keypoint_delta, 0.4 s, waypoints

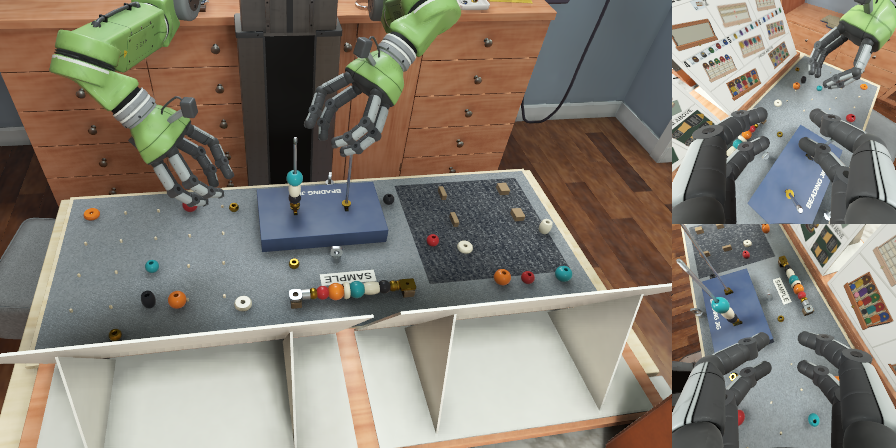R -163 573 641, 64 76 -12, -19 0 -98, 30, tips 18 -23 147, 18 23 147, -18 23 147, -18 -23 147. L 23 499 687, -58 62 -53, -68 -1 73, 45, tips 18 35 147, 18 -26 147, -18 -24 147, -18 26 147. Base. Camera 757, 4 71 70, 100 -6 0

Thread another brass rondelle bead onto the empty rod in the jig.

R500500500500500496501500505t500499500i500500500m500500500r500500500 L452510468559541488542540529t500488498i500513497m500511497r500487497 B501499500
